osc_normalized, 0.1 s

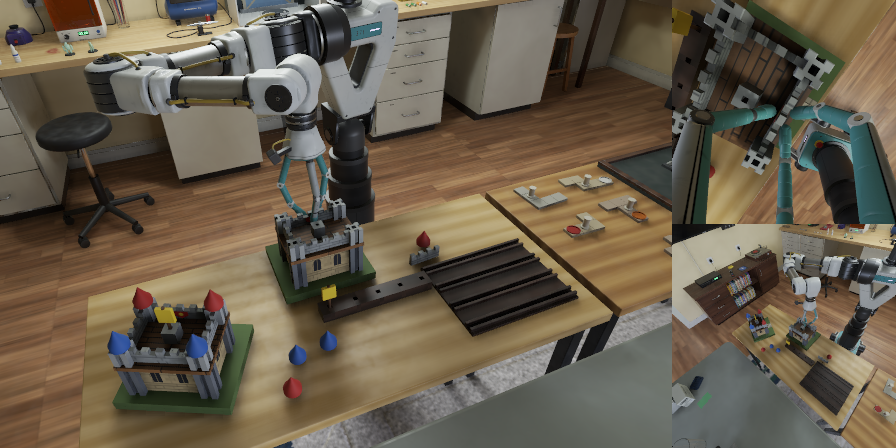R 344 -317 119, 7 -2 -100, -98 17 -7, 18, tips 0 -18 199, 12 8 198, -12 9 199. Base. Camera 1082 -665 720, -69 38 -61, 51 86 -4

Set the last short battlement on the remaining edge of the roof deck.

[0.000, 0.000, 0.000, 0.000, 0.000, 0.000, 0.76, 0.000, 0.000, 0.000, 0.000, 0.000, 0.000, 0.000, 0.000, 0.000, 0.000, 0.000, 0.000]
